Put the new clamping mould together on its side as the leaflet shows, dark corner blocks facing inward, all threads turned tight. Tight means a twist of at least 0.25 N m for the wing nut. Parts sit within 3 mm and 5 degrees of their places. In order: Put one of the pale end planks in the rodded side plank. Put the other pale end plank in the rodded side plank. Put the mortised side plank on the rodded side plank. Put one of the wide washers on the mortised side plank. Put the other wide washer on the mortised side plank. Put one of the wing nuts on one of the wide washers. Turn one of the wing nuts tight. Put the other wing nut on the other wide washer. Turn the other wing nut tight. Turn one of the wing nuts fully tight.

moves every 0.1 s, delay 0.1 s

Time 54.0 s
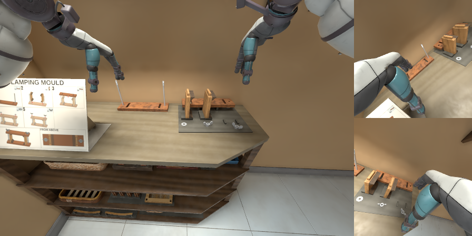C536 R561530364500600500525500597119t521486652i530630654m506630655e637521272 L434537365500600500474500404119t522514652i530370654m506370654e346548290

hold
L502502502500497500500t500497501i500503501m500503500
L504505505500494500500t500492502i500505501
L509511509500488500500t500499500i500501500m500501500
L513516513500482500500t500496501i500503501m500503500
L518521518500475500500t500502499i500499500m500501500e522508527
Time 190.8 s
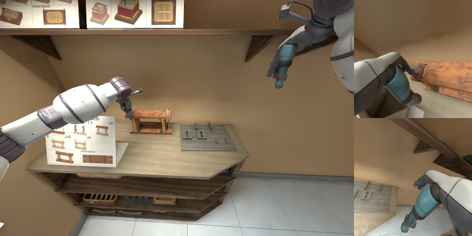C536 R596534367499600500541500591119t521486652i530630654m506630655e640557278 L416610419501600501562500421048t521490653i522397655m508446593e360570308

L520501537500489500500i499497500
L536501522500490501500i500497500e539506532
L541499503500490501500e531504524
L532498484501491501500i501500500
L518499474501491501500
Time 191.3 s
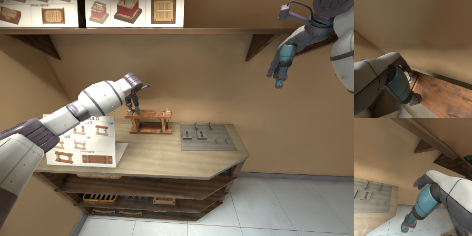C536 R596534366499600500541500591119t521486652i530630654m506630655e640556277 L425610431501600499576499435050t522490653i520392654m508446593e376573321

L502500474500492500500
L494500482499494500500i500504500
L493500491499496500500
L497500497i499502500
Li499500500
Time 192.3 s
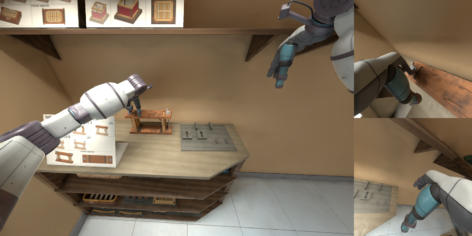C536 R596534366499600500541500591119t521486652i530630654m506630655e640556278 L427609421501600500583499445045t522489653i522400651m508446593e375574320

L489493508t502491483i502508490
L485496510t501492489i502509495
L484498511t500491495i501509499
L484500511t500490499i501505500
L484501511i500504500e498495499
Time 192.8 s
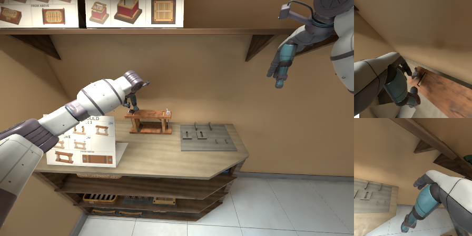C536 R596534366499600500541500591119t521486652i530630654m506630655e640556278 L421606425501600500584499445023t524473633i525414635m508446593e374572320

L485503511t500503501i500503500e498495499
L486504510t501503499i501505499m501500499
L489508507t500501500i500501500m500500501
L492507505501499500500t500496499i500499500m500500501
L496504503t500496500
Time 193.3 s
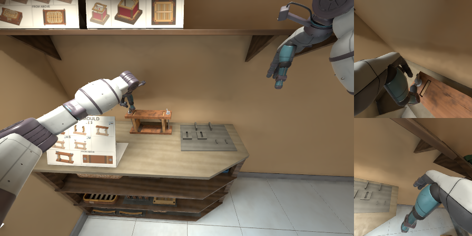C536 R596535367499600500541500591119t521486652i530630654m506630655e640557278 L414608431501600499584499445016t524470633i526420635m509446592e374572320

Lt500498499i500501499m500500499
L500500500t500499500i500499500m500499500
Lt500499500
hold
hold
Lm500501500
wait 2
L500507502500501500500
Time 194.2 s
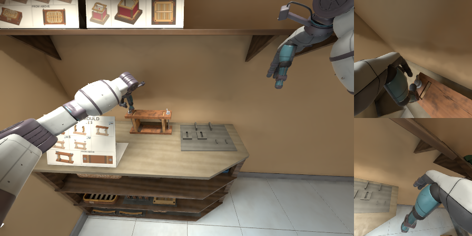C536 R596535367499600500541500591119t521486652i530630654m506630655e640557278 L413609431501600500584500446013t524466633i526418635m508446593e373572320

L501515504500503500500
L501517504500509500500
L500513502500517500500
L499506501500525500500
L499502500500530500500e475492481
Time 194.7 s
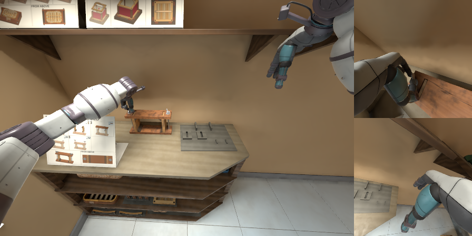C536 R596535367499600500541500591119t521486652i530630654m506630655e640557278 L413616433500600500573500432013t524466633i526418635m508446593e371574318

L499499500501533500500
L499499500501534499500i500501500
L500500501500534499500
L500500501500534499500t499500500
L500499501501534499500
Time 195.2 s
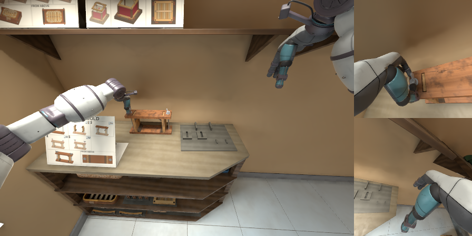C536 R596534366499600500541500591119t521486652i530630654m506630655e640557278 L413615433499600499524499403014t525466633i526417635m508446593e361570309

L500500501501534498500
L500500501500535499500t498499500
L500500502500534499500i500502499e499496500
L500500502500532499500
L500499501500529499500
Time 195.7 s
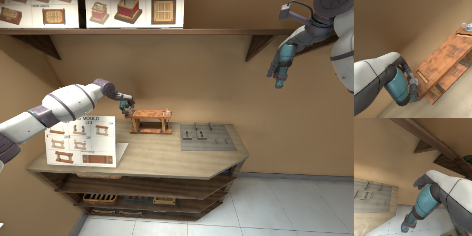C536 R596534366499600500541500591119t521486652i530630654m506630655e640557278 L413615434500600500465500406014t525466633i526417635m508446593e357568305

L501500501500525499500
L501500501500523499500t496498500i500503500
L500500501500522499500
L501500501500521499500i500503499
L501501501499521500500t495498499
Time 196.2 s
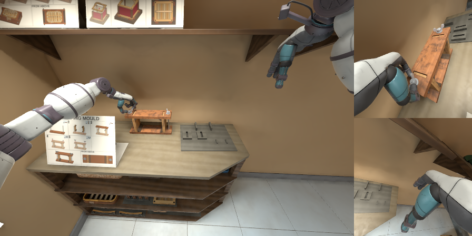C536 R596534367499600500541500591119t521486652i530630654m506630655e640557278 L413615434500600501430501428014t526466634i525417636m508446593e361570309

L501501501499521500500i501504498
L501501501500519500500
L501500500500515500500t494497499
L501500500499509500500
L500500500499505500500t493497498
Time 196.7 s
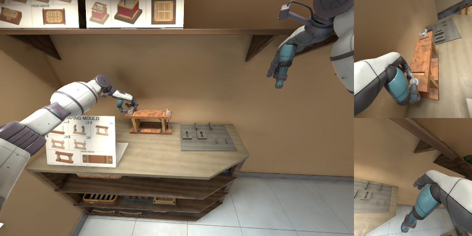C536 R596534366499600500541500591119t521486652i530630654m506630655e640557278 L413615434500600501413501451014t526466634i525417636m508446593e367571315

Lt493497498i501505497
Lt492497498
L501500500500503500500i501506497
L501500500500508500500t494498499i501504498
L501500500500513500500t497497499m500500499
L501500500500518500500t498495498i501506498m500501496
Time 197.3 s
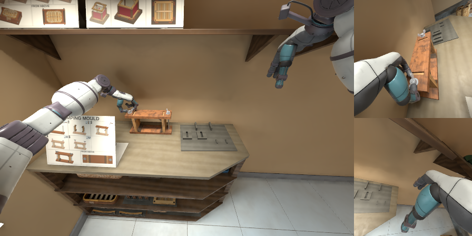C536 R596534366499600500541500591119t521486652i530630654m506630655e640557278 L413615434500600500411500454014t526466633i525417635m508446593e369571316

L501500500500519500500t498494498i501507498e519494517
L502500499499518500500t496494498i501508497m500500496
L502500498499514500500t495494498m500500496
L502500498500509500500m500500496
Lm500500496
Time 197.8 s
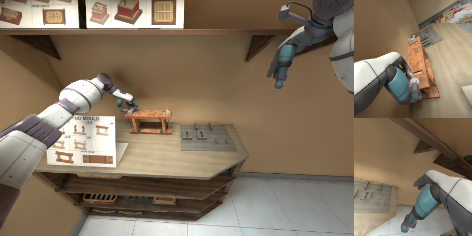C536 R596535367499600500541500591119t521486652i530630654m506630655e640557278 L414616435501600500402501478014t531466633i525416636m508446587e377570323

Li501507497m501500496
hold
Lt493495498m500500497
L501501499499496500500m500499497
L501500498499488500500
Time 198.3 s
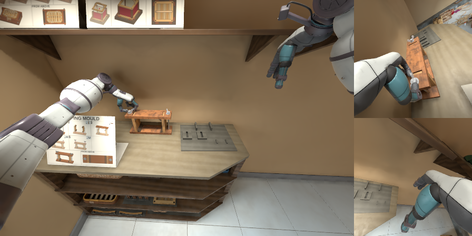C536 R596535367499600500541500591119t521486652i530630654m506630655e640557278 L414615435501600500402501480014t531466633i525416636m509447582e377570323

L500500498500481501500m500498498
L499499498501477500500
L499498499501479500500
L500496499500483499500i501503499
L500489500500490500500t499500500i500501500e489493493
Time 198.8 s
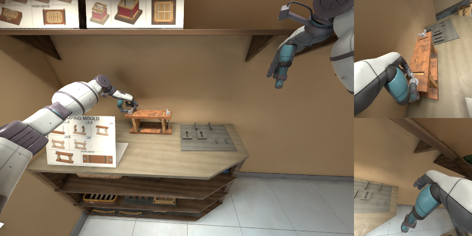C536 R596535367499600500541500591119t521486652i530630654m506630655e640557278 L413616434500600500414500449009t525463632i526421634m509444579e368571315

L500483500500495500500m500500502e493490497
L506482499501493500500i500500501m500501504
L513485498501486499500t500503501i500497501m500501510
L523490497500477500500t500503501m500500509
L533490497500471500500i499497501m500499508
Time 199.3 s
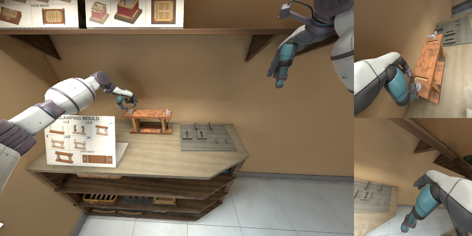C536 R596534366499600500541500591119t521486652i530630654m506630655e640556278 L416608434500600500425501433009t524463632i526421635m509445584e363568312

L541490496500468500500m500500505
L543491496500467500500
L546492496500466500500
L547493496500465500500
L548493496501464500500
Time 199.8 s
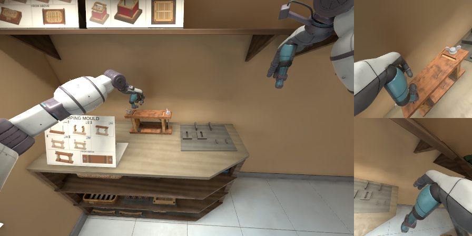C536 R596534366499600500541500591119t521486652i530630654m506630655e640557278 L436603432500600499472499404013t524465633i526418636m509445593e364567313

L549493496501464500500
L549494496500464500500
L549497496499465501500
L547500496499465501500
L545503496499464501500
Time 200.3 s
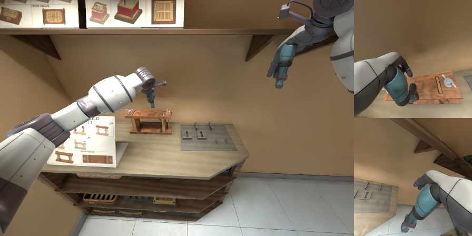C536 R596534366500600500541500591119t521486652i530630654m506630655e640556278 L460600430502600500535500406013t524465633i526418636m509445593e385571328

L541509497499464501500
L538513498498465501500e565504523
L531516499498468501500e552488520
L523516499499472501500e537468518
L513513500499480501500e523467513
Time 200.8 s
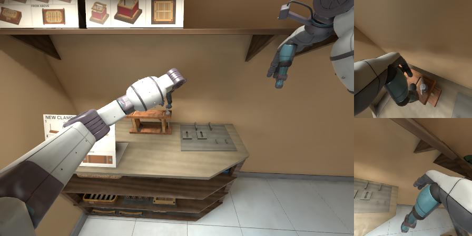C536 R596534366499600500541500591119t521486652i530630654m506630655e640556278 L480605428502600500583499444013t524465633i526418636m509445593e415573341

L506507500499487501500e515477508
L502505500499493500500e507488504
Le502491502
L500499501500500500500
Le498492501
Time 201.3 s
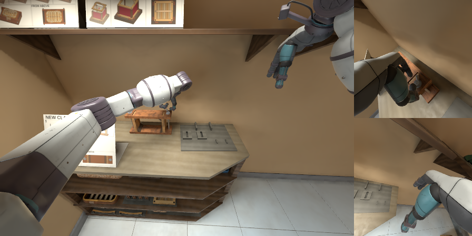C536 R596534366499600500541500591119t521486652i530630654m506630655e640557278 L484609429501600500593499464013t524465633i526418636m509445593e422562345

Le498491501
hold
Le499494500
hold
hold
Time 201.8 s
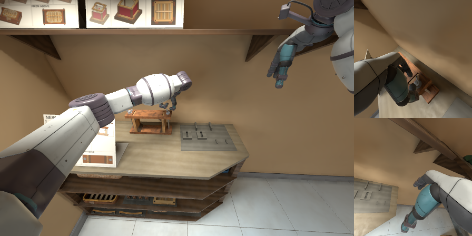C536 R596534367499600500541500591119t521486652i530630654m506630655e640557278 L484609429500600500593500464013t524465633i526418636m509445593e421559345

hold
L502509501500501500500e500496500
L503516502500504500500e498494500
L501515502500512500500e489495498
L500510502500521500500e478497495
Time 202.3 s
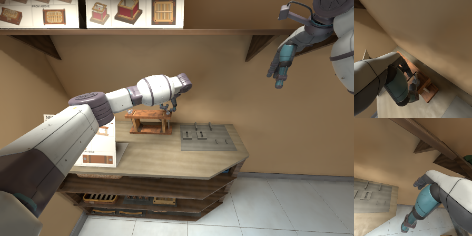C536 R596535367499600500541500591119t521486652i530630654m506630655e640557278 L485612429500600500592500461013t524465633i526418636m509445593e421557345

L498505501500529499500e469497493
L499503500500533499500e464497490
L500501501501535499500e463502488
L501501502500536499500i500502499
L501501502500536499500t498500500
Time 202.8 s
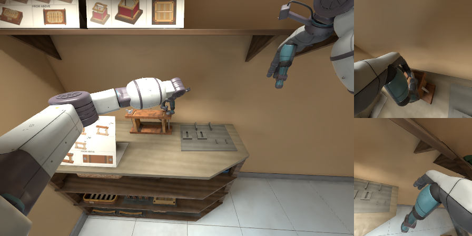C536 R596534367499600500541500591119t521486652i530630654m506630655e641557278 L484615430500600500563500422014t525466633i525417636m509445593e407556342

L501500502500536499500
L501500502500536499500
L501500502500536499500t498499500e474498487
L502501502500535499500i500502499
L502500502500534499500t498498500
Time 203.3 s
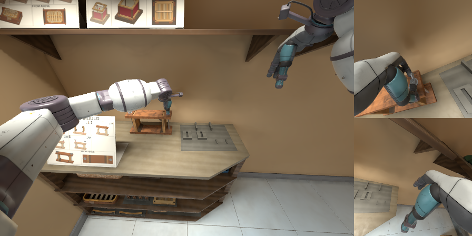C536 R596534367499600500541500591119t521486652i530630654m506630655e641557278 L484615430500600500504500400014t525467633i526417635m509445593e391556335

L502501502500529499500
L502500501500525499500e492500496
L502500501500523499500
L502501501500522499500t498497499i500502499
L502501501500522500500
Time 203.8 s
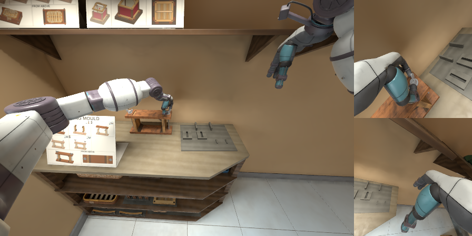C536 R596534367499600500541500591119t521486652i530630654m506630655e641557278 L484615431500600500456500410015t525467634i526418635m509445593e385556332

L502501500500522500500e502500501
L503501500499519500500t497496498
L503500500499515500500t496496498
L503501500499510500500i501503499
Lt495495498
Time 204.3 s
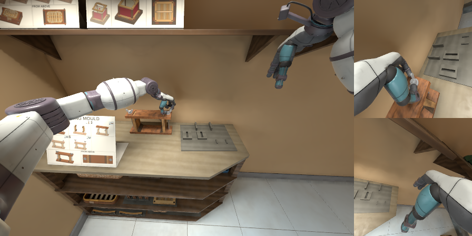C536 R596535367499600500541500591119t521486652i530630654m506630655e641557278 L484615431500600500430501429015t526467633i526417635m509445593e386557332

L502500500
hold
L502500500500502500500t494494499
L503500500500507500500
L503500500500513501500
L503501500499518501500t494494498i501503499
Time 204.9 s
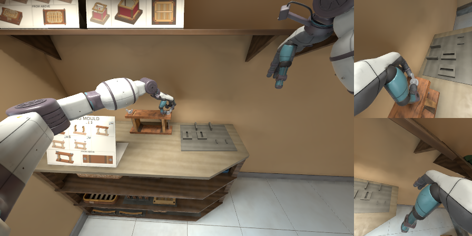C536 R596535367499600500541500591119t521486652i530630654m506630655e641557278 L484615431501600501425501433015t525467634i526418636m509445593e386558332

L503501500499520500500t494493497
L503501500499521500500
L503501500499521500500
L503501501499521501500i501504498e518503509
L503501500499521501500
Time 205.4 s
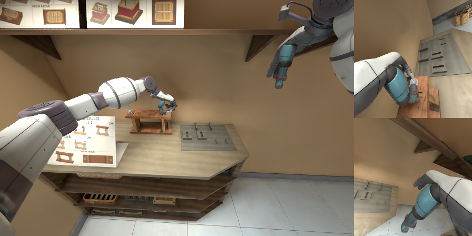C536 R596535367499600500541500591119t521486652i530630654m506630655e641557278 L485615431501600501408502460014t525466634i526417636m509445593e391561334

L503501500499522501500
L503501500499521501500t493493497
L503501500499519501500
L502501499499515501500t492493497
L501501499499510501500i501506498
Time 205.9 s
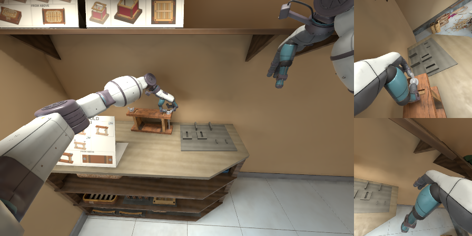C536 R596534366499600500541500591119t521486652i530630654m506630655e640556278 L485615431501600501400501491014t526465633i525416636m509445593e399562338

Lt492494497
Lt498498499i501504499
Lt500497499i501505498m500500497
Lt501496498i501506497m500501496
Li501506498m500501496
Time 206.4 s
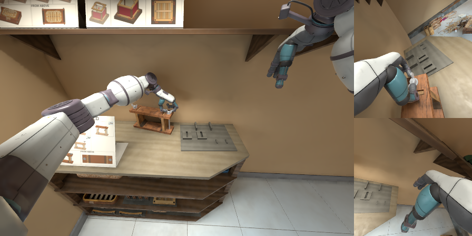C536 R596534366499600500541500591119t521486652i530630654m506630655e640556278 L486615431501600500400501498013t525465633i525416635m509445592e402562339

L499500499500503500500m500500496
L499500498500506500500m500500496
L499500498500509500500
L500500499500510500500i501506498m500500496e512496505
L500500499500510501500
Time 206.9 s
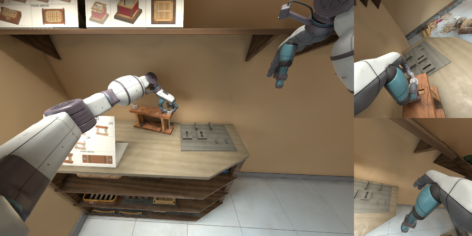C536 R596534366499600500541500591119t521486652i530630654m506630655e640556278 L486615431501600500400501505012t527464633i525416635m509446585e404563340

L500500499500510501500m500500496
L500500499500509500500
Li501506498m500499497
hold
Lm500499498
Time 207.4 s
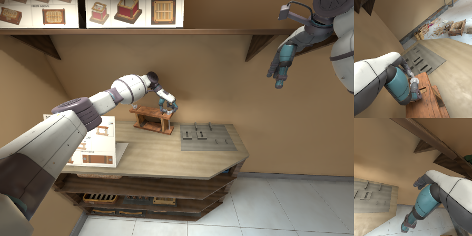C536 R596535367499600500541500591119t521486652i530630654m506630655e640557278 L486615431501600500401501517013t531465633i525416635m509446580e409562341

Lm500499499
L499500500500498501500t495499502i500504501m500500501
L499500500500490501500t494509512i498493512m500501506
L499501500500482500500t492525519i497481517m500502510
L498502500500478500500t493529516i497473514m500500507
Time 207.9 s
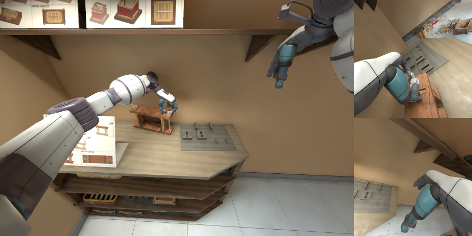C536 R596534367499600500541500591119t521486652i530630654m506630655e640557278 L485615431500600500400500506020t528470641i524412644m509445583e406562341

L499500501500477499500t497522507m499499508e473497489
L497503500500475499500t498521503i499490502m499500506
L495504500500476499500t499521500m500500504
L494503500500479499500t500521499
L494497500500485499500t501523498
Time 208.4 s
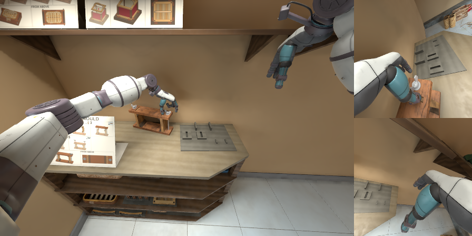C536 R596535367499600500541500591119t521486652i530630654m506630655e640557278 L486614431500600500406500465051t522488654i521386655m508446593e394560336

L495487500500492499500t499521497
L497474499t498519497e494486499
L500463496t498500500e496481500
L503462487500501500500t499490502
L504469475500502500500t500489502
